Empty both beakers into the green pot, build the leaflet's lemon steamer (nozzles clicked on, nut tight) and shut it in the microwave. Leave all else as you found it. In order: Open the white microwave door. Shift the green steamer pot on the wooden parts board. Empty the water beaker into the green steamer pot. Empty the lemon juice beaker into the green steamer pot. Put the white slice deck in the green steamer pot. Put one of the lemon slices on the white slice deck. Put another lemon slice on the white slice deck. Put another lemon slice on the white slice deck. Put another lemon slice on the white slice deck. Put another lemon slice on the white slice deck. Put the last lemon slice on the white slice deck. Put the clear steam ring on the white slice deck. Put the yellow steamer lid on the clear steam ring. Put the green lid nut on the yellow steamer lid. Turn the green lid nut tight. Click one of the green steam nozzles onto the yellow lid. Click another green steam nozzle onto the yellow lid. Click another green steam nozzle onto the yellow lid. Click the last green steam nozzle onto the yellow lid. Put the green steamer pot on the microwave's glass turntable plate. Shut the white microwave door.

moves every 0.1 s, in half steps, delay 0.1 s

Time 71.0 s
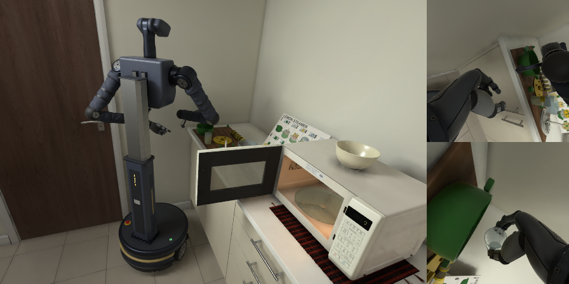C525 R501649669596523482519500598043t515516625i523574626m506574626r490543556l478542551e508625601 L427666639591518464478447418010t515470624i515436625m506456574r490460566l478461559e322621582

R524496494509500552500e503518428
R530496493511500560500e516504432
R533496494511500562500
R534494496511500564500
R531494495511500564500
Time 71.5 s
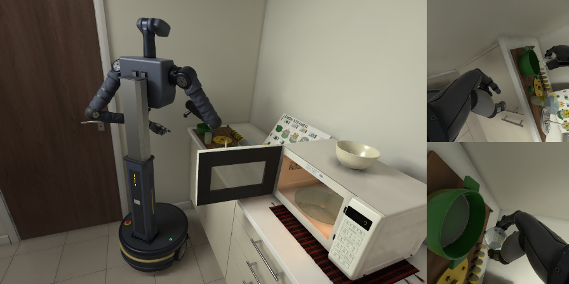C525 R508650668569571486519500598043t515516625i523574626m506574626r490543556l478542551e514624584 L427666638591518464478447418010t515470624i515436625m506456574r490460566l478461559e322621582

R530492493511500564500
R528488494511500564500
R527482495511500564500
R525478491511500564500t502532491i498483496
R520472478510502558500
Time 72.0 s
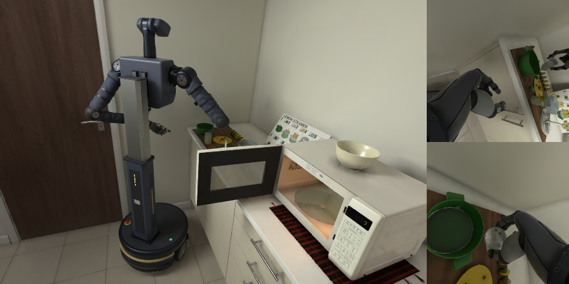C525 R513648667522597495519501598043t515516625i523574626m506574626r490543556l478542551e523617572 L427666638591518464478447418010t515470624i515436625m506456574r490460566l478461559e322621582

R513468461511504551500
R506464435510508540500
R501462413507510530500
R497462404504510525500e480458390
R496466403504512525500e442492391
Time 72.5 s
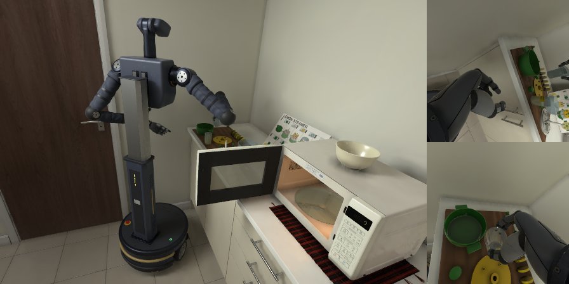C525 R514638651483599505524499597043t514516625i523574626m506574626r490543556l478542551e529603549 L427666638591518464478447418010t515470624i515436625m506456574r490460566l478461559e322621582

R497478400504512525500e417504388
R498488394505512522500
R500496394505512522500t502533491
R499502392506512524500e370504417
R498506394508512523500e349530447
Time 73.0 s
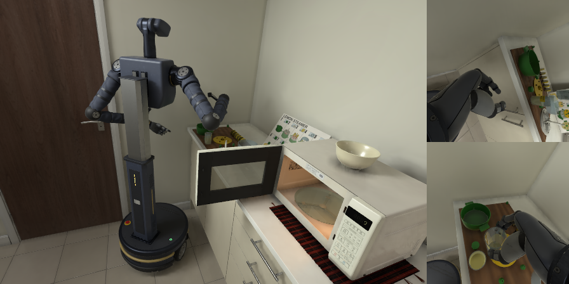C525 R513633624463592514535500594043t514516625i523574626m506574626r490543556l478542551e506601520 L427666638591518464478447418010t515470624i515436625m506456574r490460566l478461559e322621582

R497514402507512521500e348546479
R495538428505508518500e379544503
R496564454504504512500e422530510
R499586478501502506500e455522513
R501592493e474522516
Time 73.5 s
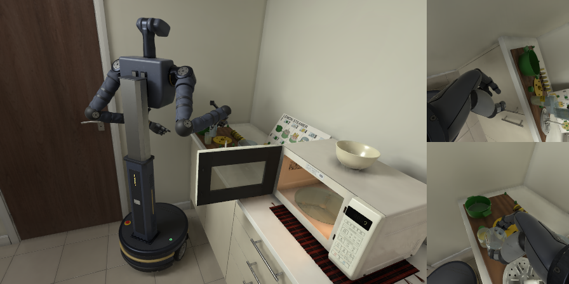C525 R512642605452584523543500590043t514517625i523574626m506574626r490543556l478542551e472609514 L427666638591518464478447418010t515470624i515436625m506456574r490460566l478461559e322621582

R500574500e486518516
R498548501e492512511
R497522499e497506506
R497508499
hold
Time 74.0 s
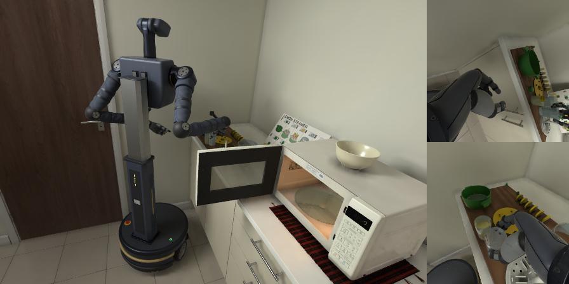C525 R511657604451584523543500590043t514517624i523574626m506574626r490543556l478542551e468613517 L427666639591518464478447418010t515470624i515436625m506456574r490460566l478461559e322621582

hold
R500502500
R500506500
R502514499498500501500
R502518499
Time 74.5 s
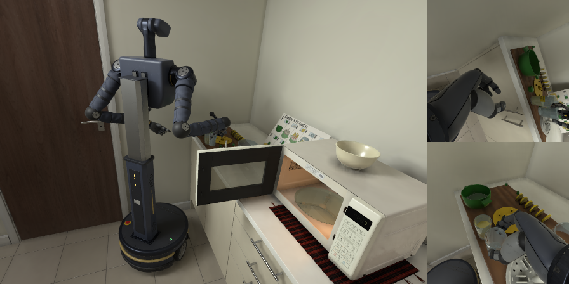C525 R512658604451584523543501590043t514517624i523574626m506574626r490543556l478542551e468614518 L427666638591518464478447418010t515470624i515436625m506456574r490460566l478461559e322621582

R501518502
R501514502
R500510500
R499506498
hold
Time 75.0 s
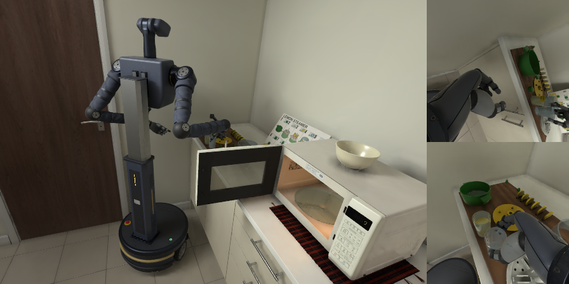C525 R512662604451584522543501590043t514517624i523574626m506574626r490543556l478542551e468615519 L427666638591518464478447418010t515470624i515436625m506456574r490460566l478461559e322621582

hold
Rt501517497i499491498m500491498
Rt500499500i500499500m500499500
Rt500499500i500502500m500501500
Rt500498500i500503500m500503500
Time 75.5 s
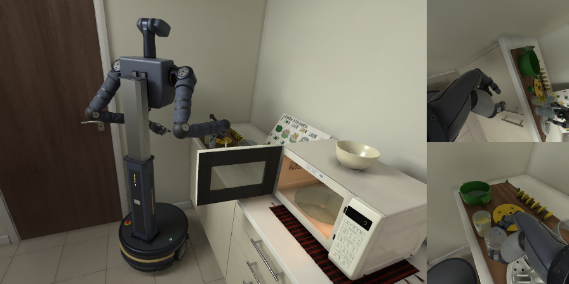C525 R512662604451584523543501590045t514514625i523575626m506575626r490543556l478542551e468615519 L427666638591518464478447418010t515470624i515436625m506456574r490460566l478461559e322621582

R500502500t500498500i500504500m500504500
Rt500494500i500507500m500508500r500499502l500499501
Rt501489499i500513499m500513499r500497503l501497503
Rt501491500i500510500r500498506l500499504
Rt501495500m500506499r500499504l501499503
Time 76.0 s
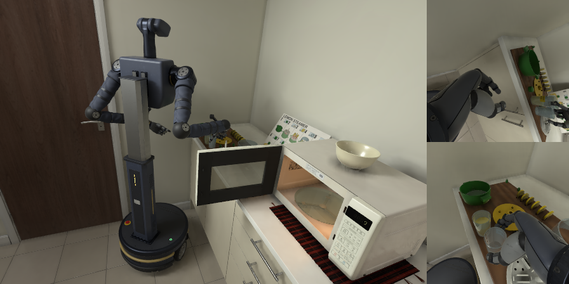C525 R512662604451584522543501590065t514506624i523586625m506586626r490541558l478540553e468615519 L427666638591518464478447418010t515470624i515436625m506456574r490460566l478461559e322621582

Rt500499500r500500503l500501504
R504494498t500501500r500500502l501499504
R510486497r500500502l501499504
R517472493r500500502
R524456490r500500502
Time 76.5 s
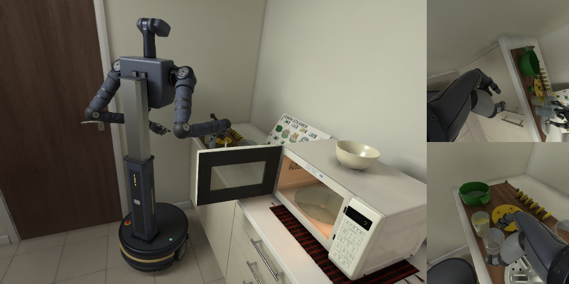C525 R513660604451584523543501590070t515504624i523589626m506590625r490540563l479539559e469614518 L427666638591518464478447418010t515470624i515436625m506456574r490460566l478461559e322621582

R527452488501496502500r500500502
R526454493501492502500r500500502
R517466507500480504500
R506484524502464508500
R496498536503454510500
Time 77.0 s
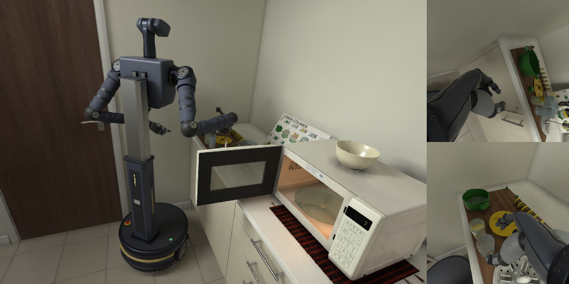C525 R519649603447583517533501594070t515504624i523589626m506590625r490540566l479539559e479611516 L427666638591518464478447418010t515470624i515436625m506456574r490460566l478461559e322621582

R493502542501448511500
R489504547501444511500
R486504546500444509500
R486504546498444510500
R488504545497444511500
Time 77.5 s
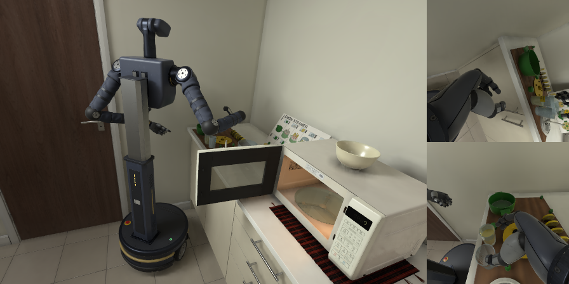C525 R515650615437576484477501597070t515504624i523589626m506590625r490540566l479539559e510612534 L427666638591518464478447418010t515470624i515436625m506456574r490460566l478461559e322621582

R488504545497444511500
R486506546496446509500
R484506547495446507500
R482504546495444507500e548490611
R481504544493446508500e543480611
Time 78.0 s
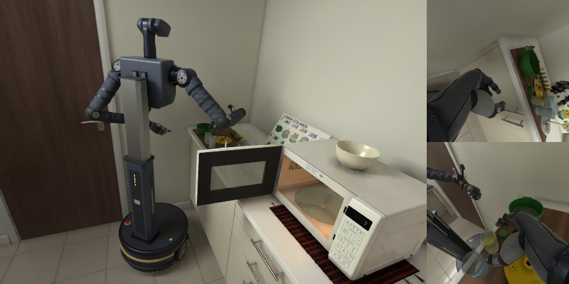C525 R512651626448569450431501572070t515504624i523589626m506590625r490540566l479539559e527611562 L427666638591518464478447418010t515470624i515436625m506456574r490460566l478461559e322621582

R483504541492448506500e527486610
R485504535494456506500e512492595
R489502526497468504500e507490569
R494500514498482501500e505492538
R497500504500494500500e503496514
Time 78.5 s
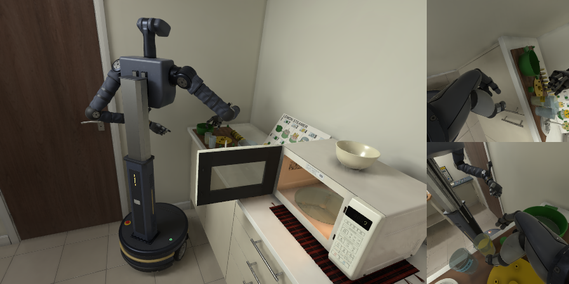C525 R509652633466564431410500544070t515504624i523589626m506590625r490540566l479539559e531609582 L427666639591518464478447418010t515470624i515436625m506456574r490460566l478461559e322621582

hold
R500500500
R500500500500500500500
R497504499
R495508491e505496493
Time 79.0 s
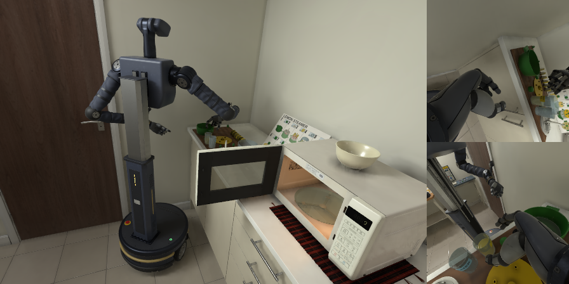C525 R509652633467564431410500543070t515504624i523589626m506590625r490540566l479539559e531608584 L427666639591518464478447418010t515470624i515436625m506456574r490460566l478461559e322621582

R491516482e509490484
R487526471e510488476
R484532466e511486474
R486532465e509488475
R487528471
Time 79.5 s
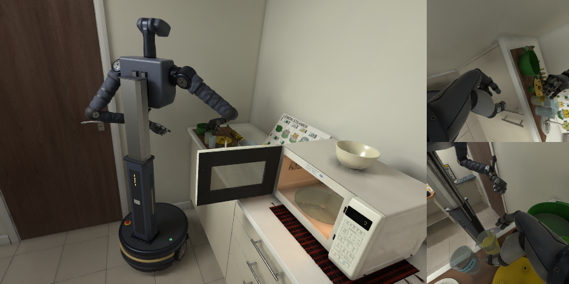C525 R506658627467564431410500543070t515504624i523589626m506590625r490540566l479539559e533606579 L427666638591518464478447418010t515470624i515436625m506456574r490460566l478461559e322621582

R489524474
R490518481
R493510488
R496506493
hold
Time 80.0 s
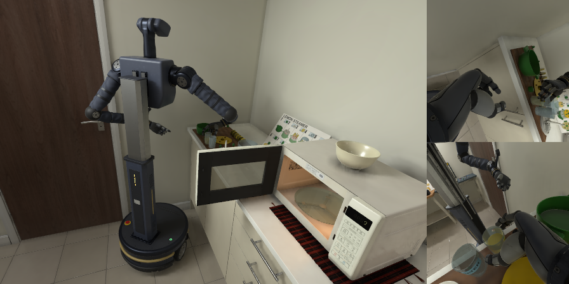C525 R504663621467564431410500543070t515504624i523589626m506590625r490540566l479539559e533606575 L427666638591518464478447418010t515470624i515436625m506456574r490460566l478461559e322621582

R500500500
hold
hold
Rt500508500i500493500m500492500
Rt500512500i500490500m500488500
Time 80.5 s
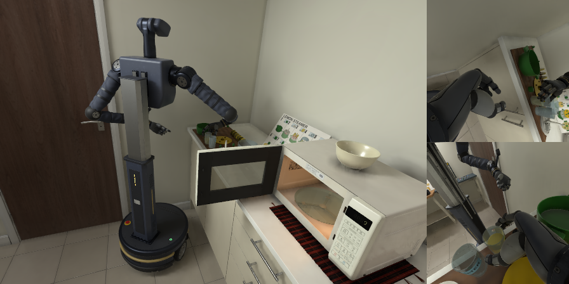C525 R503663621467564431410500543068t515505624i523588626m506588625r490540566l479539559e533606574 L427666638591518464478447418010t515470624i515436625m506456574r490460566l478461559e322621582

Rt500512500i500490500m500488500
Rt500511500i500489500m500488500
Rt500510500i500489500m500493500
Rt500497500i500498500m500501500
Rt501511498i500495499m500494498r500500499l500501499
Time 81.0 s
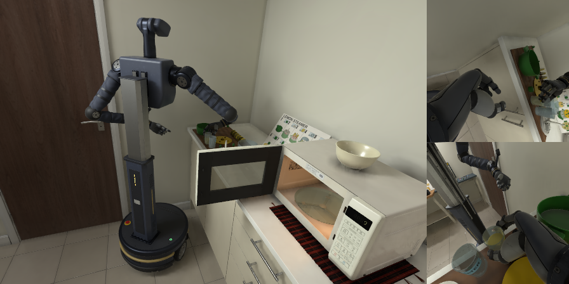C525 R503663621467564431410500543045t515516625i524576626m506576626r490540566l479539559e533606574 L427666638591518464478447418010t515470624i515436625m506456574r490460566l478461559e322621582

Rt502525494i499489497m500488496r500500497l500500498
Rt503536489i498483495m500483494l501500497
Rt503534490i498483496r500500497l501500497
R500494500t503535489i498481496m499481494r500500497
R500486500r500500497l500500498
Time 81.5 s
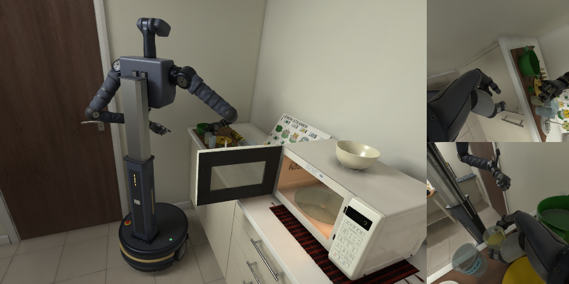C525 R504663621467564431410500543043t515518624i524575625m507576625r490540562l479539556e533605574 L427666638591518464478447418010t515470624i515436625m506456574r490460566l478461559e322621582

R499472507502500499500r500500497l500500498
R500458518504500498500
R500448538508500498500r500501497l500501498
R498448564513500495500
R498450585517500493500
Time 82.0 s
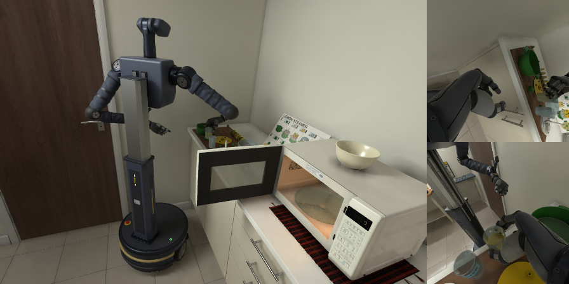C525 R504652629469569435410500543042t515518624i524575625m506575625r490541558l479540553e535603577 L427666638591518464478447418010t515470624i515436625m506456574r490460566l478461559e322621582

R498452594518500491500r500501498l500501498
R500456598519500490500
R500464598522500490500
R498474598522500490500r499502499l500501499
R499486600521500489500
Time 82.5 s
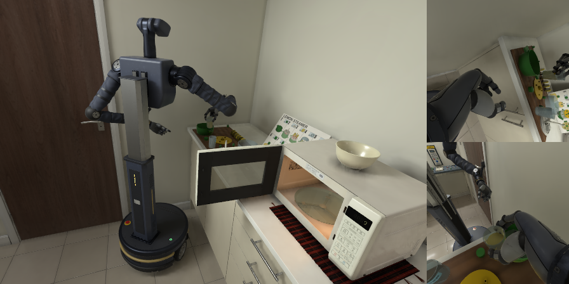C525 R504643653475581448410500543042t515518624i524575625m506575625r490542556l478541551e534603591 L427666639591518464478447418010t515470624i515436625m506456574r490460566l478461559e322621582

R500494602521500489500
R498496603522500490500
R497500597520500491500
R498508585518500491500
R500514564516500492500
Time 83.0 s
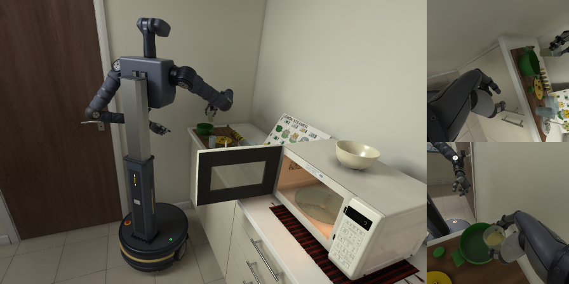C525 R504642681483591463410500543042t515518624i524575625m506575625r490543556l478542550e527602612 L427666639591518464478447418010t515470624i515436625m506456574r490460566l478461559e322621582

R501518536
R500514513505500497500
R501508502
R500502500
hold
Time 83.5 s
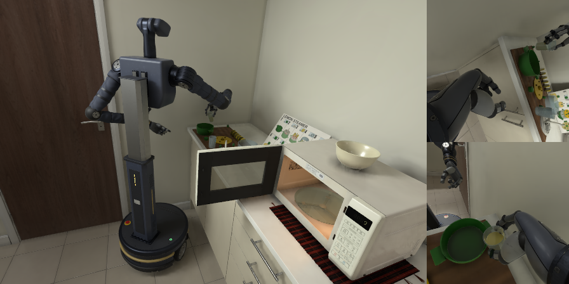C525 R505645688486594469410500543042t515518624i524575625m506575625r490543556l478542550e524601619 L427666638591518464478447418010t515470624i515436625m506456574r490460566l478461559e322621582

hold
hold
R499502498506502499500e510500485
R497504495513500495500
R497508490524500490500
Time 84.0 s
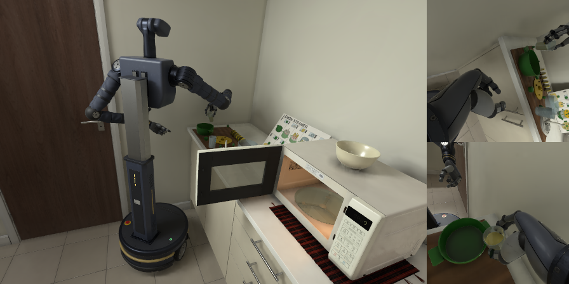C525 R504646689486595472410500543042t515518624i524575625m506575625r490543556l478542550e524601618 L427666639591518464478447418010t515470624i515436625m506456574r490460566l478461559e322621582

R496510488533500485500
R495514487536500483500
R493514488537500485500
R493510488534500487500
R493508488531500486500
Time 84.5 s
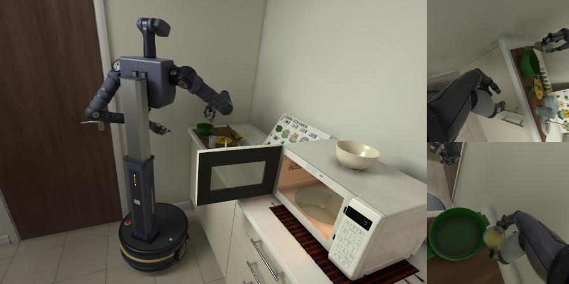C525 R504650687501600502410500543042t515518624i524575625m506575625r490543556l478542550e529605602 L427666638591518464478447418010t515470624i515436625m506456574r490460566l478461559e322621582

R494504489529500487500
R493502488527500488500
R493502488526500489500
R495502487526500489500
R495500487526500489500
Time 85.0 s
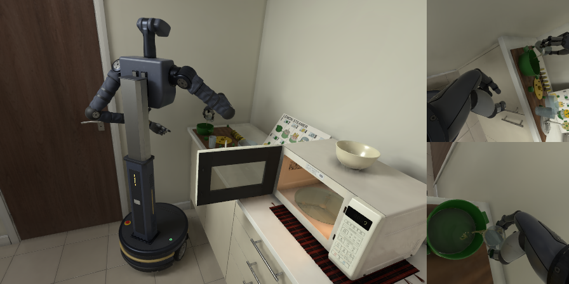C525 R502650684514594530410500543042t515518624i524575625m506575625r490543556l478542550e532607585 L427666639591518464478447418010t515470624i515436625m506456574r490460566l478461559e322621582

R493500488524500490500
R494500489522500490500
R494500489522500490500
R493500488521500489500
R493500488523500488500
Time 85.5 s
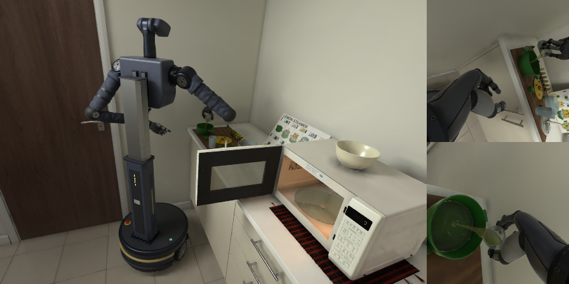C525 R501650682523584549410500543042t515518624i524575625m506575625r490543556l478542550e532607574 L427666639591518464478447418010t515470624i515436625m506456574r490460566l478461559e322621582

R495500487524500490500
R493500488524498490500
R493500488526500489500
R492500486529500487500
R493500483531500486500
